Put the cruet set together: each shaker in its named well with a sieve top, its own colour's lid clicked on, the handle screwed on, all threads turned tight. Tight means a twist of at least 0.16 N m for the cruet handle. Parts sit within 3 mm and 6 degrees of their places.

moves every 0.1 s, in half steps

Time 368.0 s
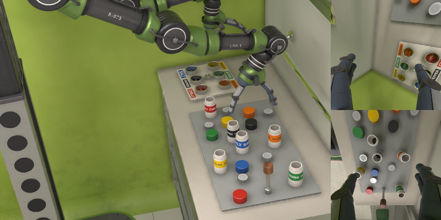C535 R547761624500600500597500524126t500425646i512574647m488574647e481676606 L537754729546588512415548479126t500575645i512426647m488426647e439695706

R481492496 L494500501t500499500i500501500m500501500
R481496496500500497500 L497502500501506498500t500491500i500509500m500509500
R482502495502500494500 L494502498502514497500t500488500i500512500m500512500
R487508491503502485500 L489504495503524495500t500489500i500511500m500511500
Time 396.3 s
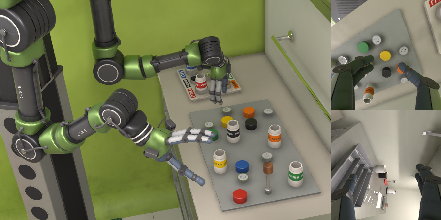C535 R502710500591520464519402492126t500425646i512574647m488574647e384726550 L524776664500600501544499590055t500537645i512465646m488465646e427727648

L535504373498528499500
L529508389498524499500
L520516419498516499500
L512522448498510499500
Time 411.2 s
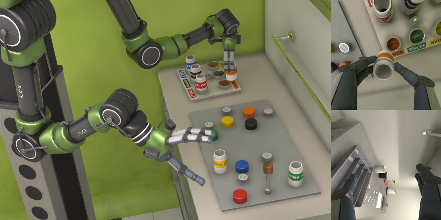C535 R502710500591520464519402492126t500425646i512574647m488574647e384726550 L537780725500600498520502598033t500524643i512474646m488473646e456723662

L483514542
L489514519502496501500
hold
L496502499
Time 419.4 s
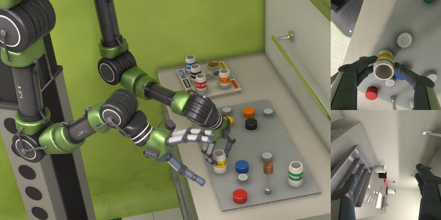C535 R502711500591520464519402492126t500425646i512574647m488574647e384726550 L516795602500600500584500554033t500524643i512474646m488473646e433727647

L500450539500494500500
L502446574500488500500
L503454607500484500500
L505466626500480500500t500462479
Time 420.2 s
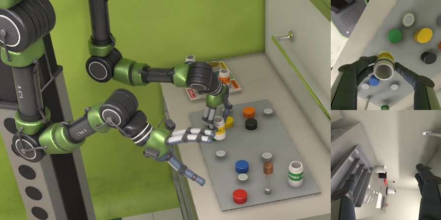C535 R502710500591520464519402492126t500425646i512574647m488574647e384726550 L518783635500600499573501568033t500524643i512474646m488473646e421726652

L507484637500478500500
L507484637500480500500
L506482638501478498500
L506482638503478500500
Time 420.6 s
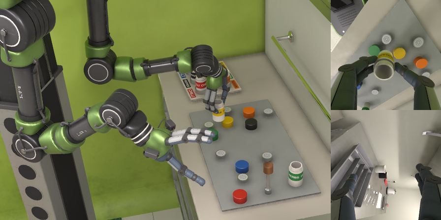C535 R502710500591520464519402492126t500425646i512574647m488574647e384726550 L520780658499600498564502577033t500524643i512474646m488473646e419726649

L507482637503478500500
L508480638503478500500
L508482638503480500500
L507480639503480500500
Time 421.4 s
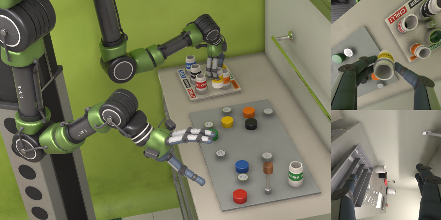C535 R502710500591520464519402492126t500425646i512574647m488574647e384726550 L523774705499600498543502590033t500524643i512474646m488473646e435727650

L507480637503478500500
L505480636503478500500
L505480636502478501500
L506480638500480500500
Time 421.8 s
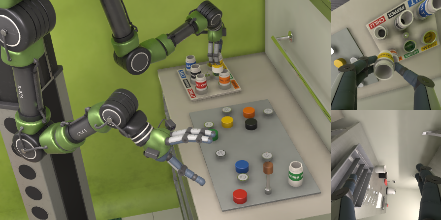C535 R502710500591520464519402492126t500425646i512574647m488574647e384726550 L525771728500600498531502595033t500524643i512474646m488473646e447725660

L506484638500480500500
L504488637500478500500
L505500633503478500500
L504516630503480500500
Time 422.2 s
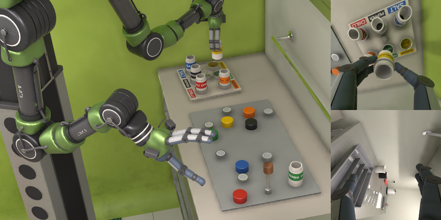C535 R502710500591520464519402492126t500425646i512574647m488574647e384726550 L526769752500600498519502598033t500524643i512474646m488473646e458720674

L504536613503482500500t500463481
L501556586500486500500
L499562553
L497558525501496498500
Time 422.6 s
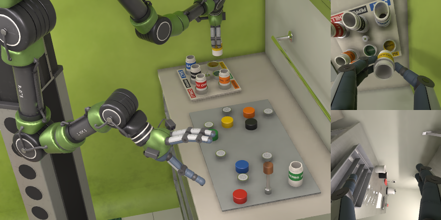C535 R502710500591520464519402492126t500425646i512574647m488574647e384726550 L527777769499600497511503599033t500524643i512474646m488473646e465712686

L495540507
L495522497
hold
hold
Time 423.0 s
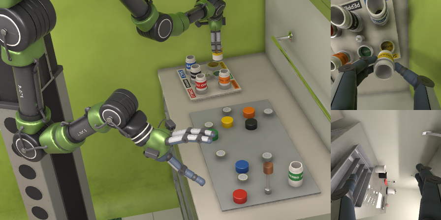C535 R502710500591520464519402492126t500425646i512574647m488574647e384726550 L527783770500600498510502599033t500524643i512474646m488473646e466712687

hold
hold
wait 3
L480506501
L468516504
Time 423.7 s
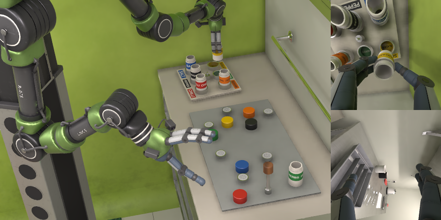C535 R502710500591520464519402492126t500425646i512574647m488574647e384726550 L527783770500600498510502599033t500524643i512474646m488473646e465712687

L463524504
L470526501
L481524499
L488524499
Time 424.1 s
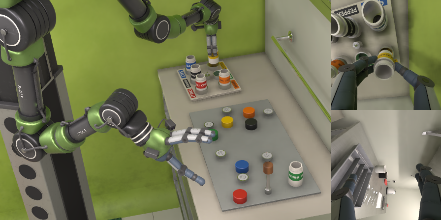C535 R502710500591520464519402492126t500425646i512574647m488574647e384726550 L523787771500600498510502599033t500524643i512474646m488473646e463713687

L494524498
L495522497
L495524497
L493522495
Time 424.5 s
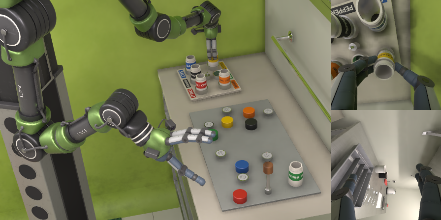C535 R502710500591520464519402492126t500425646i512574647m488574647e384726550 L522792771500600498510502599033t500524643i512474646m488473646e464712688

L493514495
L493506495
hold
hold
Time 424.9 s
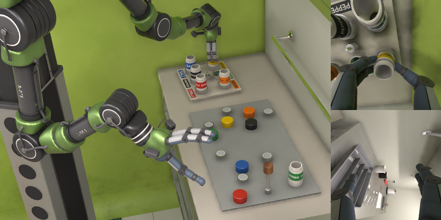C535 R502710500591520464519402492126t500425646i512574647m488574647e384726550 L522794771500600498510502599033t500524643i512474646m488473646e464711688

hold
L495498497t500471488i500528489m500529489
L495498497500502500500t500490497i500510497m500510497
Lt500501500i500499500m500499500
Lt500501500i500498500m500498500
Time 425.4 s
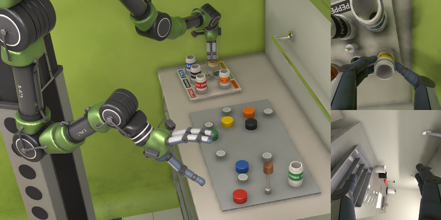C535 R502710500591520464519402492126t500425646i512574647m488574647e384726550 L522794771500600498511502599037t500527644i512473646m488472646e464711689

Lt500502500i500497500m500497500
Lt500503500i500496500m500496500
L495498497502500501500t500508500i500492500m500493500
L495498497504500501500t500508501i500494500m500495500
hold
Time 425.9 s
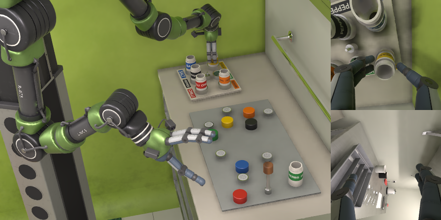C535 R502710500591520464519402492126t500425646i512574647m488574647e384726550 L522794771500600499511501599051t500534644i512466646m488466646e465711688

hold
hold
hold
L495470497500498500500
L496442495
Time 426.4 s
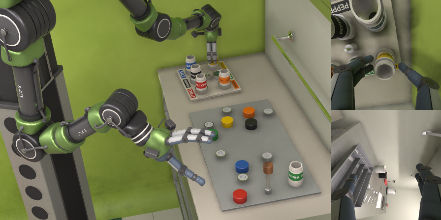C535 R502710500591520464519402492126t500425646i512574647m488574647e384726550 L522794771500600500511500599054t500536645i512465646m488465646e464712688

L500410486501500498500
L502398470500506500500
L513414436500514500500
L522442403500522500500
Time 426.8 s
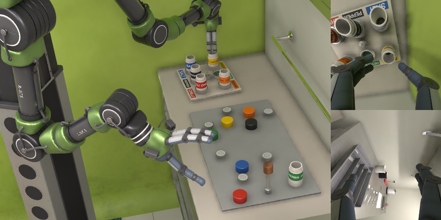C535 R502710500591520464519402492126t500425646i512574647m488574647e384726550 L524778767500600501513499599054t500536645i512465646m488465646e461716682

L531474375500528500500
L533492367498532499500
L534498365497532500500
L532502364497532500500
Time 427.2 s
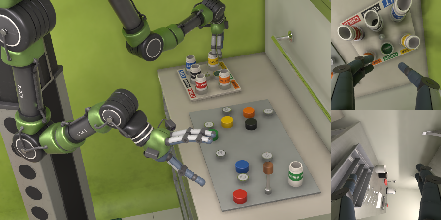C535 R502711500591520464519402492126t500425646i512574647m488574647e384726550 L529775746500600501530499595054t500536645i512465646m488465646e456721670

L534502365500532500500
L532502364498532499500
L534502365498532499500
L534500365498532499500
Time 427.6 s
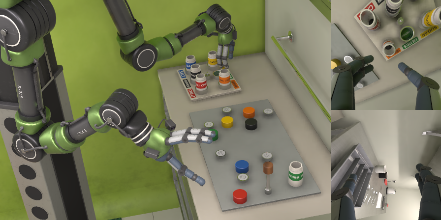C535 R502710500591520464519402492126t500425646i512574647m488574647e384726550 L535775723500600500547500588054t500536645i512465646m488465646e450724660

L534502365500534500500
L533502367500534500500
L533502367498532499500
L534500365498532499500
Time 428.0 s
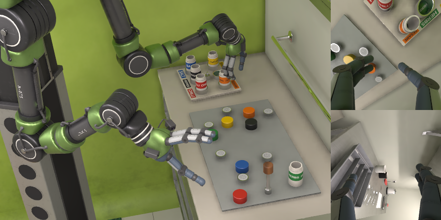C535 R502711500591520464519402492126t500425646i512574647m488574647e384726550 L542776701500600501563499577054t500536645i512465646m488465646e446726654

L534500365498532499500
L534502365500532500500
L534502365498532499500
L534502365497532500500
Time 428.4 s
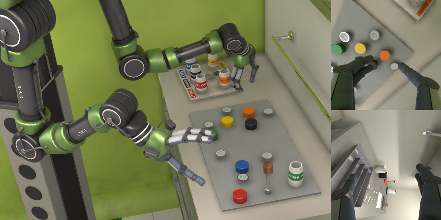C535 R502710500591520464519402492126t500425646i512574647m488574647e384726550 L548776678500600501577499564054t500536645i512465646m488465646e446726651

L534500365497532500500
L534500365498532499500
L532500364500532500500
L532502364500532500500
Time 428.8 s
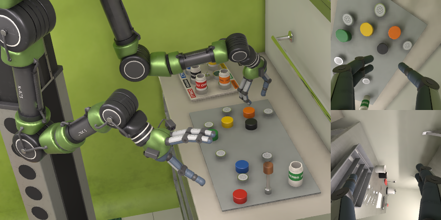C535 R502710500591520464519402492126t500425646i512574647m488574647e384726550 L554776656500600501587500549054t500536645i512465646m488465646e449725648

L534500365498532499500
L533502367498532499500
L534500365498532499500
L532500364498532499500
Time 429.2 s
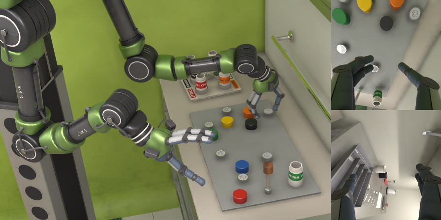C535 R502710500591520464519402492126t500425646i512574647m488574647e384726550 L560776633500600501595500532054t500536645i512465646m488465646e455724643

L534500365498532499500
L534500365500532500500
L534500365500532500500
L532500364500532500500
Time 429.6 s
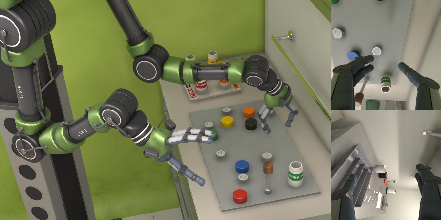C535 R502710500591520464519402492126t500425646i512574647m488574647e384726550 L566776611500600501599500514054t500536645i512465646m488465646e464720636

L531500365498532499500
L530500370498532499500
L528502380498528499500
L524506397498524499500
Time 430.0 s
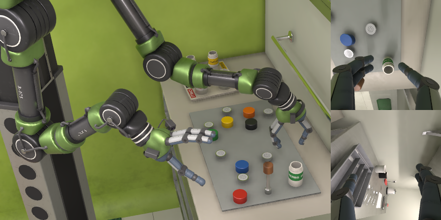C535 R502711500591520464519402492126t500425646i512574647m488574647e383726550 L572776589500600501600500495054t500536645i512465646m488465646e474714627

L515514427498518499500
L507520456
L501518478500506500500
hold
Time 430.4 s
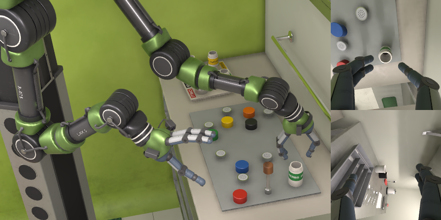C535 R502711500591520464519402492126t500425646i512574647m488574647e383726550 L575779579500600500599500487054t500536645i512465646m488465646e479710622

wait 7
L494498501
hold
hold
hold
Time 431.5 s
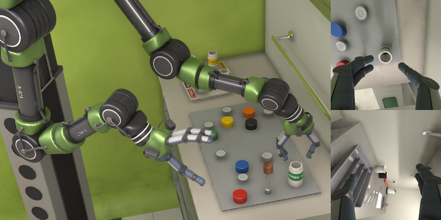C535 R502710500591520464519402492126t500425646i512574647m488574647e383726550 L575779579500600500599500487054t500536645i512465646m488465646e479710621

L494524501
L495548504
L492568504
L493570503t500496500i500504500m500504500
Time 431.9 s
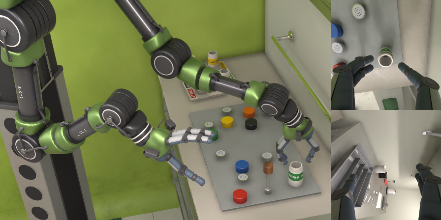C535 R502710500591520464519402492126t500425646i512574647m488574647e383726550 L575786580500600500599500487054t500536645i512465646m488465646e480709621

L492560501t500489500i500511500m500511500
L493546500t500488498i500509499m500509499
L493524500t500498500i500502500m500501500
Lt500497500i500502500m500502500
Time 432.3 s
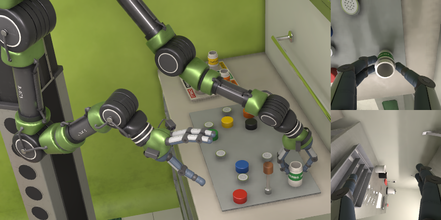C535 R502710500591520464519402492126t500425646i512574647m488574647e383726550 L575795580500600500599500487038t500528645i512473646m488472646e483706619

L492502501t500479493i500517496m500517496
Lt500462481i500531489m500531489
Lt500456473i500536483m500537484
Lt500459475i500536484m500536484
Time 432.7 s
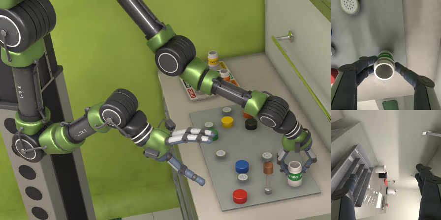C535 R502710500591520464519402492126t500425646i512574647m488574647e383726550 L574795580500600500599500487033t500524643i512474646m488473646e483706619

Li500537483m500537483
Lt500459476m500538483
Li500538483
L495494504
L494478513500498500500
L489460529500494500500
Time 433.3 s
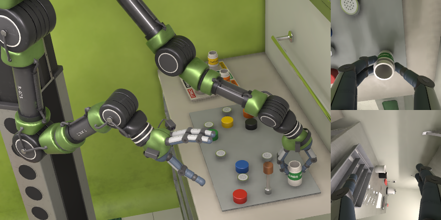C535 R502711500591520464519402492126t500425646i512574647m488574647e383726550 L574795580500600500599500487033t500524643i512474646m488473646e483706620

L480452564500486500500
L470458599500478500500
L463468623500474500500
L460476633500472500500
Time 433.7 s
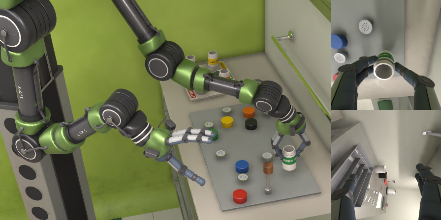C535 R502710500591520464519402492126t500425646i512574647m488574647e383726550 L571787594500600500600500497033t500524643i512474646m488473646e473715629

L462480634500472500500
L462482634502472501500t500460477
L462482634502472501500
L462482634502472501500
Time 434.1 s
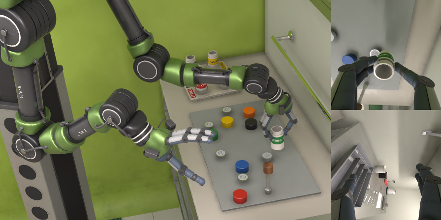C535 R502710500591520464519402492126t500425646i512574647m488574647e383726550 L565784617500600500599500514033t500524643i512474646m488473646e462721639

L461482636502470501500
L461482636502470501500
L459484635502470501500
L462484634500472500500
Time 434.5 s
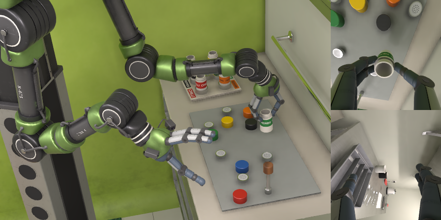C535 R502710500591520464519402492126t500425646i512574647m488574647e383726550 L559781640499600499595501530033t500524643i512474646m488473646e454724645

L462482634500472500500
L462482634502472501500
L462482634502472501500
L460482633502472501500
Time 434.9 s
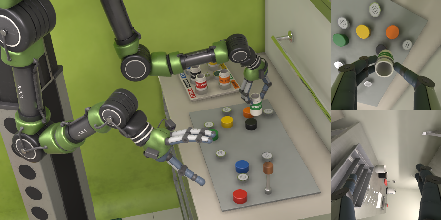C535 R502710500591520464519402492126t500425646i512574647m488574647e384726550 L553778663499600499589501546033t500524643i512474646m488473646e448726649

L462482634503472500500
L462482634503470500500
L462482634502470501500
L462482634500470500500
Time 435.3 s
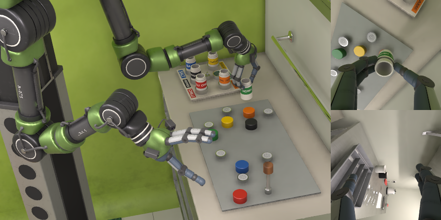C535 R502710500591520464519402492126t500425646i512574647m488574647e384726550 L547775686499600499580501560033t500524643i512474646m488473646e447726652

L462480634500472500500
L462482634502472501500
L462480634502472501500
L461482636502472501500
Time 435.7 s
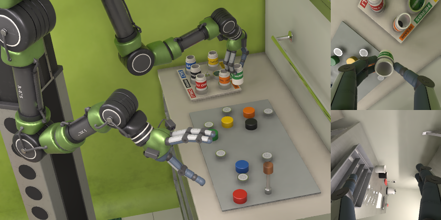C535 R502710500591520464519402492126t500425646i512574647m488574647e384726550 L542772709499600498569502572033t500524643i512474646m488473646e449725657

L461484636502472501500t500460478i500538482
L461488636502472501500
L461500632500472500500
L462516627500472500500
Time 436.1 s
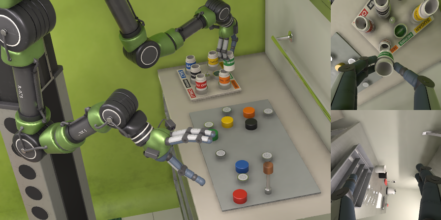C535 R502710500591520464519402492126t500425646i512574647m488574647e384726550 L536771732499600498556502583033t500524643i512474646m488473646e454723665

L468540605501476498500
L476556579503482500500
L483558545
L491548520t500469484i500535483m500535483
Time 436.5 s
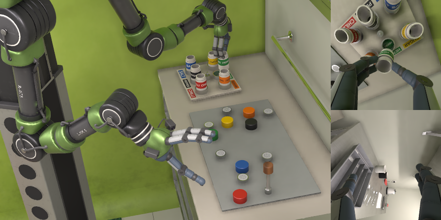C535 R502710500591520464519402492126t500425646i512574647m488574647e384726550 L532779747499600498546502589026t500519642i512476646m488475646e457720672

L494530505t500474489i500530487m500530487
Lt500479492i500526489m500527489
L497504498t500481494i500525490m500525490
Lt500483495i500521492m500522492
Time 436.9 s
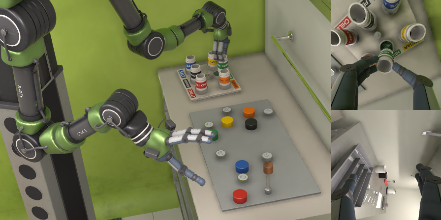C535 R502710500591520464519402492126t500425646i512574647m488574647e384726550 L531782748499600499546502589027t500521643i512477646m488476646e457720673

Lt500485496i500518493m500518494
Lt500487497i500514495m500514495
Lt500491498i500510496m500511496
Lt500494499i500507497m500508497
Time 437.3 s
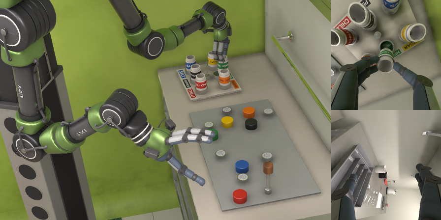C535 R502710500591520464519402492126t500425646i512574647m488574647e384726550 L532783748499600499546502589029t500523645i512478646m488477646e457720673

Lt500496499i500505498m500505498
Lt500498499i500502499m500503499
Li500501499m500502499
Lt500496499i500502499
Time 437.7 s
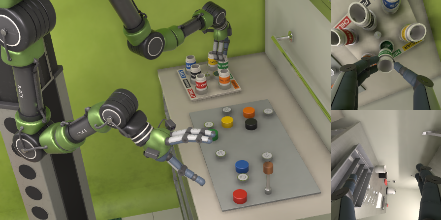C535 R502710500591520464519402492126t500425646i512574647m488574647e384726550 L532783748499600499546502589030t500525645i512478645m488477645e457720673

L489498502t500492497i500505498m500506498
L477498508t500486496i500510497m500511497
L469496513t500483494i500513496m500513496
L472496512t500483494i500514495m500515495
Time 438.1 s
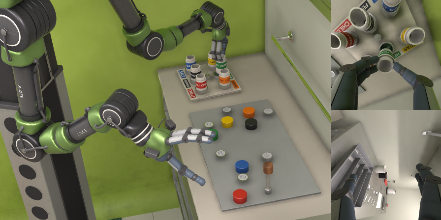C535 R502710500591520464519402492126t500425646i512574647m488574647e384726550 L529783749499600499546502589029t500523644i512477645m488477645e456720672

L480500508t500483494i500516495m500516495
L488510504t500484495i500515495
L493520500t500485496i500515496m500515496
L496524499
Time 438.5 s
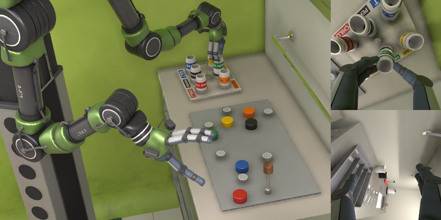C535 R502710500591520464519402492126t500425646i512574647m488574647e384726550 L527784751499600499546502589028t500523644i512477645m488477646e455721673

L497526498t500487496i500513496m500513496
L497526498t500490498i500510497m500510497
L497520498t500494499i500507498m500507498
L497512498t500496499i500505498m500505498
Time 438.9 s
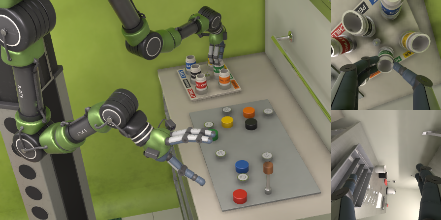C535 R502710500591520464519402492126t500425646i512574647m488574647e384726550 L527788751499600499546502589029t500524645i512478646m488477646e456721673

Lt500497499i500503499m500503499
Lt500498500i500502500m500502500
Lt500499500i500501500m500501500
Lm500501500
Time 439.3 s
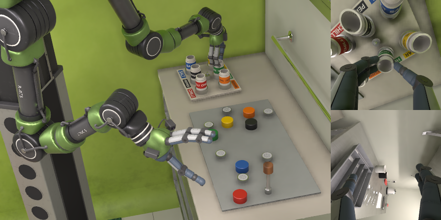C535 R502710500591520464519402492126t500425646i512574647m488574647e384726550 L527789751499600499546502589031t500525645i512477646m488476646e456720673

L496500499t500499500i500501500m500501500
Li500501500m500501500
L496500499500502500500t500501500i500499500m500499500
Lt500502500i500498500m500498500
